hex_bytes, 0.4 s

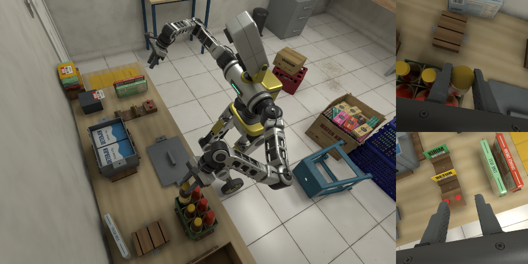R -193 772 1008, -49 85 -19, -34 1 94, 37. L 25 804 317, -52 79 -32, -52 0 85, 29. Base. Camera 1067, 7 81 59, 100 -9 0

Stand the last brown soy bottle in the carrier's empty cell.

800800800800800800A9B777802898800800800D42800800800
